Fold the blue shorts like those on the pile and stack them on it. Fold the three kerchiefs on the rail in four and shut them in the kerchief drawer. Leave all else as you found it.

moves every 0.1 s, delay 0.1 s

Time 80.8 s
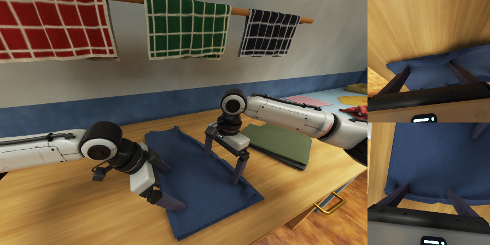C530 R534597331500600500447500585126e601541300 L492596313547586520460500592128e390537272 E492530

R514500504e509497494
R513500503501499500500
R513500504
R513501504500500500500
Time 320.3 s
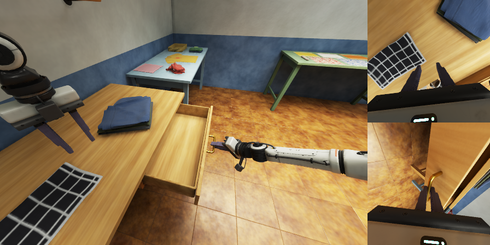C542 R543646364450562561432429516012e615558279 L417580312501600500563500578051e371521253 E500542

R530502493
R531502493
R531502493
R531502493
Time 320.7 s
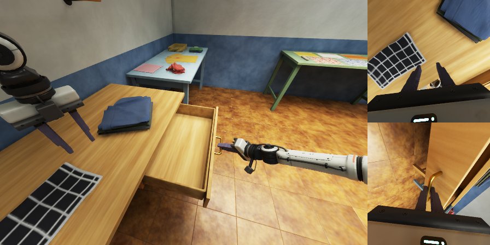C542 R552646362450562561432429516012e620557273 L417580312501600500563500578051e371521253 E500542

R531502493
R531502493
R531502493
R531502493
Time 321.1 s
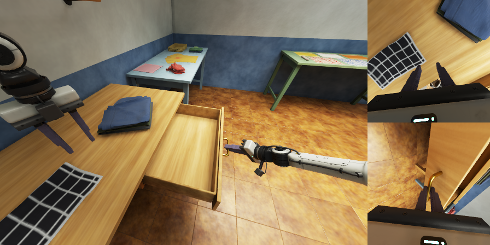C542 R562646359450561561432428516012e624557268 L417580312501600500563500578051e371521253 E500542

R529502494
R525502495
R519502496
hold
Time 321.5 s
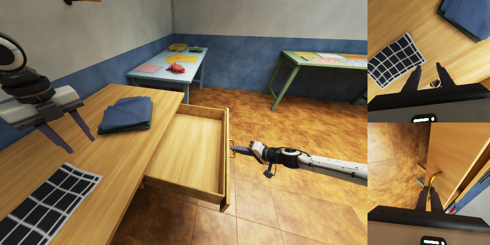C542 R569646358450562561432428516012e627557264 L417580312500600500563500578051e371521253 E500542

hold
hold
R500500500500500500500
hold
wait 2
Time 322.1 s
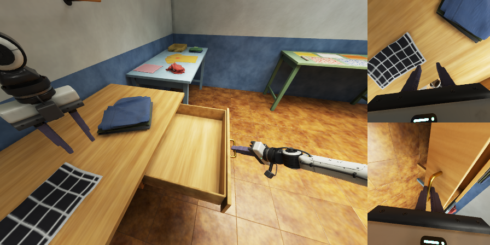C542 R570646358450562561432428516012e627556263 L417580312500600500563500578051e370521254 E500542

R502500499500501500518
R506501499499502499500
R509502499
R506502498499502500500
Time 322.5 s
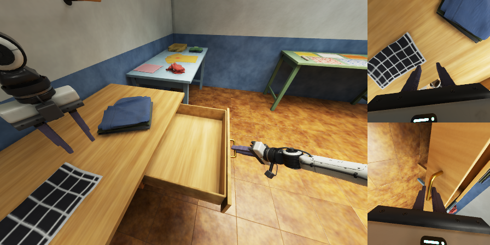C542 R571646357451562561432429517029e627556263 L417580312500600500563500578051e371521253 E500542

hold
R499500500
hold
hold
R506495495
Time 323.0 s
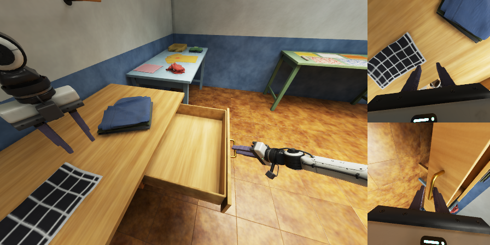C542 R572646357452562561432429519030e627556263 L417580312500600500563500578051e371521254 E500542

R512489488500500500503
R514481482499501500500
R512477479497502500504 L500500500500501500500
R505480484494504500500 L501500501500502500500
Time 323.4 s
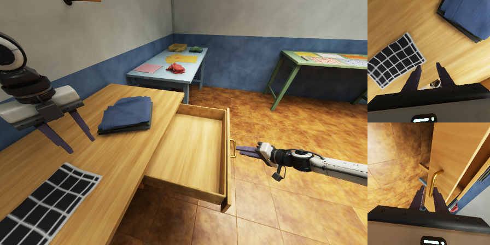C542 R576642352452563561432429519030e631551258 L417580312500600500563500578051e370521253 E500542

R499487489491505500500 L502500502500503500500
R499491493492506500500 L502501503500503500500
R501495497495504500500
R501499499e499496501
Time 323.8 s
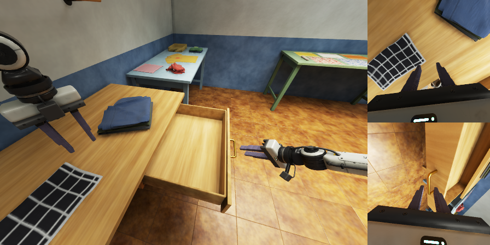C542 R577635347456569558434432532034e632537259 L418581313500600500566500575051e371521254 E500542

Re501504499
hold
hold
Re502504496 Le500500500
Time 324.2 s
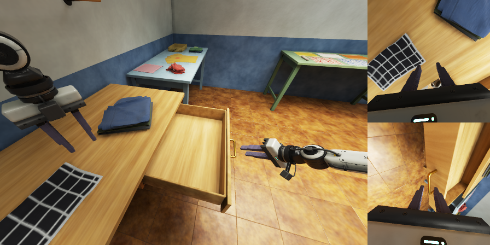C542 R577635347457570557434432533034e632536259 L418581313500600500566500575051e371521254 E500542

hold
Re502505496 Le500500500
hold
Re502506495 Le500500500
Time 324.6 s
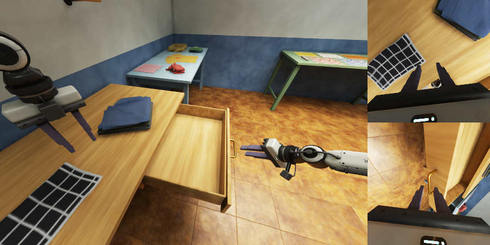C542 R577635347457570557434432533034e632538258 L418581313500600500566500575051e371521254 E500542

Re502508493
Re502510493
hold
Re502509492
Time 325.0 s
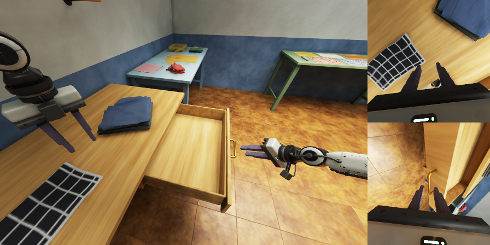C542 R577635347457570557434432533034e633541255 L418581313500600500566500575051e371521254 E500542

Re502512492
Re502510492
Re501510494
Re501511493
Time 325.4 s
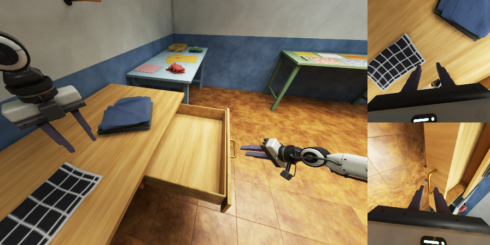C542 R578635347457570557434432534034e634545253 L418581313500600500566500575051e371521254 E500542

Re501510493
R499498498499501500503e501508493 L500500501500501500500
R494491495494504501500 L502500504500502500500
R491485491489508501500 L505501507500504500500
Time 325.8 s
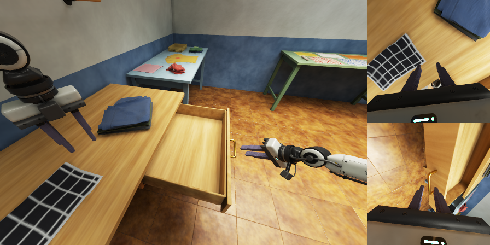C542 R577634346457570557435433534034e634549249 L418581313500600500567500575051e371521254 E500542

R489481491487510500500 L507502509500505500500
R488481490486510500500 L507503511500505500500
R485480491486510500500 L508502513500504500500
R483480490486510501504 L509502514501504500503
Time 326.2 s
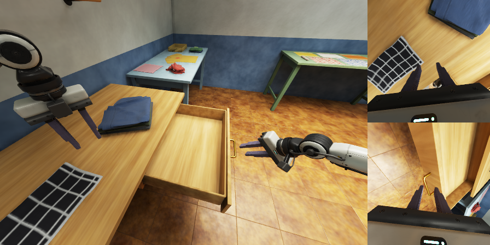C542 R573627342464580548441441554037e635546250 L420581317500600499571500570051e373520259 E500542

R482480490486510501500 L510503514501505500500
R482481490486510500500 L510503514500505500500
R481482491486510500500 L510503514500505500500
R482483490486510501503 L510503513500504500500
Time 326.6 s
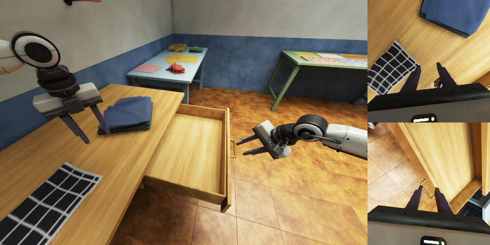C542 R565618338471589536451454574041e632545257 L424582323500600500576500565054e377519265 E500542

R483484490486510501500 L510503513501504500500
R484485490487510500500e488492523 L510503512501505500500
R484486492490512499500 L510504511500505500500e509497510
R485486492492514499503 L510503511500505500500e509497510
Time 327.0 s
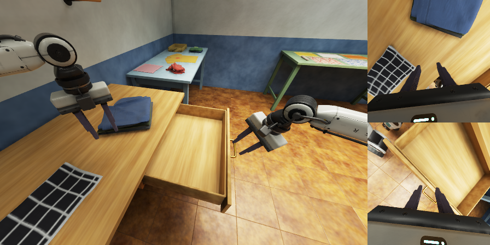C542 R558610333475595521463471588044e628542266 L429584329500600500581500559054e381518271 E500542

R485487492494515498500 L511503512501504500500e510497511
R485487492495516497500 L511505511500504500500
R484487493495516497500 L511505511500505500500
R484488493495516498503 L511505511501505500500
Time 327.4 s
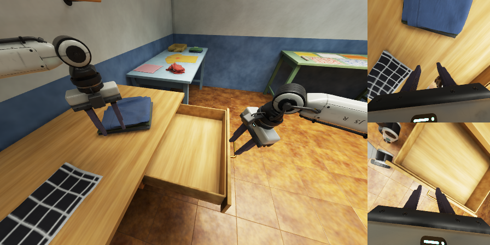C542 R551605330482597517484481597047e623539273 L433586334500600500584500554054e386517276 E500542

R484488493495516498500 L512505511501505500500
R485488492495516498500 L513505511500504500500
R484489493495515497500 L512505511500504499500
R484491493495514498500 L512505510500504499500
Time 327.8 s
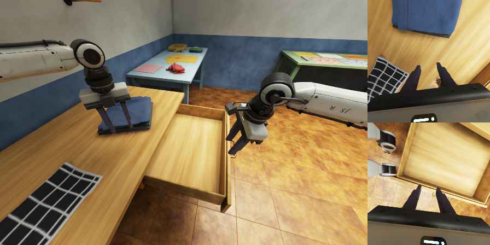C542 R545599326490599513508488599050e617536280 L439588339500600500588500547054e391518281 E500542

R486494495496510499500e487479510 L509504507500504500500
R491497496497506499503e489466505 L506503505
R494497496498505499500e489460501 L504502503501501500500
R485499491496501500500e478446501 L503502503501501500500
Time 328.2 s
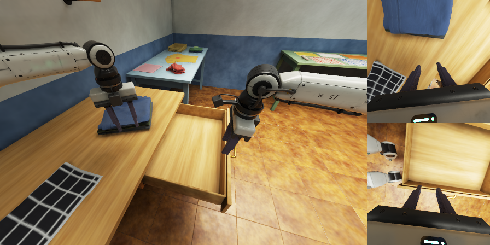C542 R539596324494600508523493597050e610527285 L443589342500600499590500543054e395519284 E500542

R484501489495500500500e465429497 L504502503500502500500
R499496500499507499500e458422486 L504502504
R505491506500514498500e463442485 L508504506500502500500
R497491501498516497500e463463492 L512505508500504500500
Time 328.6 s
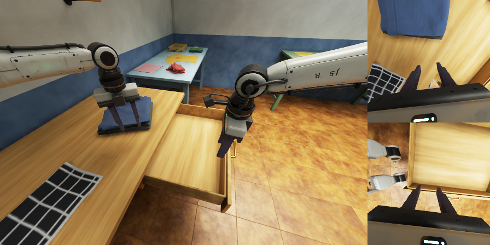C542 R535596321496600504528497596053e597499283 L444591343500600500591500541054e397519286 E500542

R490495496496513497500e463475497 L512505509500504500500
R490496496497510498500e468481496 L508504507500503500500
R494498498498506499500e481489497 L505503503
R499499499499502500500
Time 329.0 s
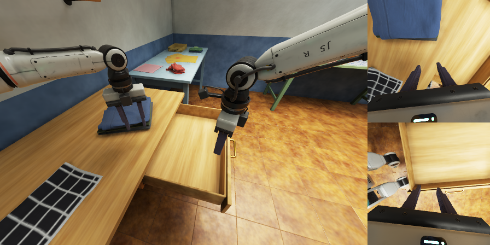C542 R532593321500600501547499588053e582486280 L449592347500600499593500536054e401520289 E500542

R500500500
hold
hold
R498500499500500501500
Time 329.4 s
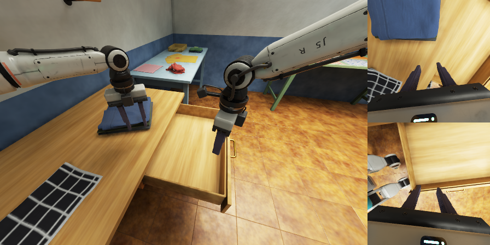C542 R532593321500600500549500587053e580485280 L449593347500600500593500536054e402521289 E500542

R493502498499499503500
R485503496498499507500e503504503
R475504494497499511500e505506504
R467504491496499515500e508510506
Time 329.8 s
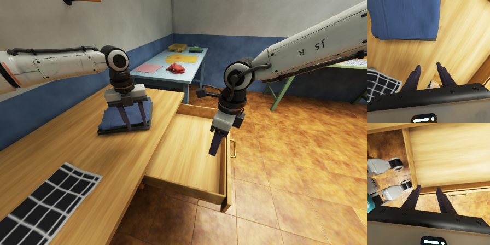C542 R527594320493600498548505588053e581486280 L449593347500600500593500536054e402521289 E500542

R459502491496499520500e511514508
R453497493496500524500e514517508
R448491496496501526500e516520509
R447485502497504528500e518523509
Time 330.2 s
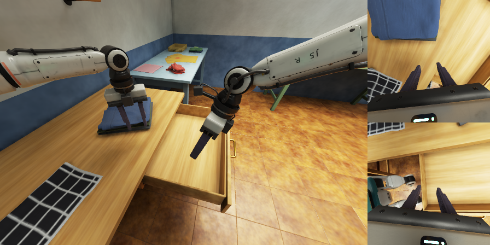C542 R508593316463592491542525587053e585491284 L449593347500600500593500536054e402521289 E500542

R449479510499508530500e521525508
R454474519500512531500e522528507
R463471530501516530500e522531506 L500500500
R476471542502520527500e523532504
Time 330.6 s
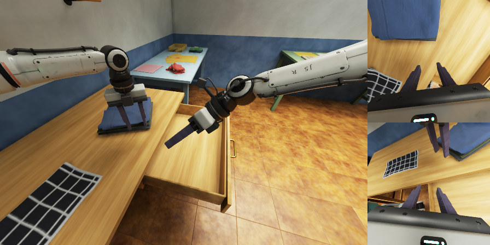C542 R487584321426567498538545581053e592502288 L449593347500600500593500536054e401521289 E500542

R490475550503524523500e522531502
R502481554503526518500e518528501
R510489551503526511500
R514497544503524503500
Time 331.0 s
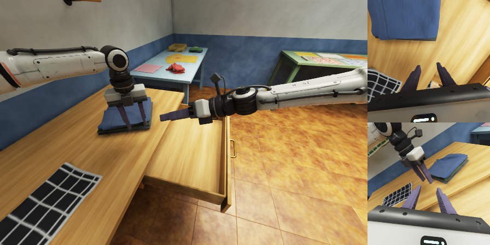C542 R483574343414542529550555567053e600514289 L449593347500600500593500536054e401521289 E500542

R513503533501522496500e498505503
R512509522499519490500e492500505
R514517509497515485500e490497505
R518522500495512482500e491496504
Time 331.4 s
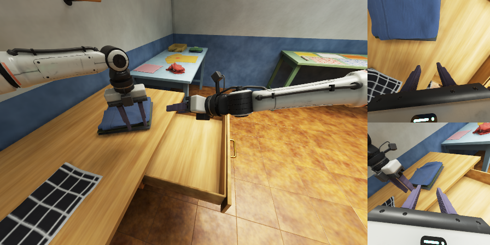C542 R489577356431549553572549548053e600517290 L449593347500600500593500536054e402521289 E500542

R526526492492510479500e493497503
R534526485489509478500e498500501
R541524479487508479500e504503499
R545521475485506481500e508506497
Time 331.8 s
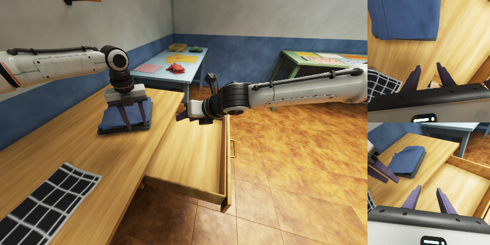C542 R501587351458573554590529532053e598516291 L449593347500600500593500536054e402521289 E500542

R545516470484503482500e512507495
R543512466483501484500e511508495
R539508464483499486500e510507495
R535506463483497487500e510507495
